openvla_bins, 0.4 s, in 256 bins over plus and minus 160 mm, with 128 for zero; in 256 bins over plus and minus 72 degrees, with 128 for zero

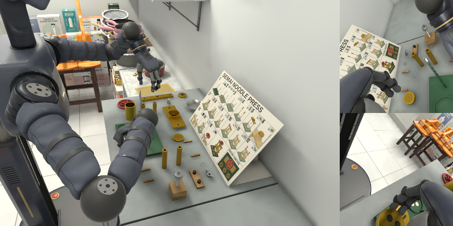R -165 142 928, -4 82 57, -70 -43 57, 43, tips 15 16 124, 24 74 126, 6 74 125, -10 42 56, -22 41 51. L -92 -116 994, -4 82 57, -75 -39 53, 62, tips 15 -8 124, 24 -85 125, 6 -86 126, -10 -40 66, -21 -40 59. Base. Camera 726, 4 -82 -57

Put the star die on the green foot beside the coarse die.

110 93 195 127 155 147 76 128 128 128 128 128 128 128 128 128 128 128 128 128 128 128 168 87 203 129 113 118 166 128 128 128 128 128 128 128 128 128 128 128 128 128 128 128 128 128 128
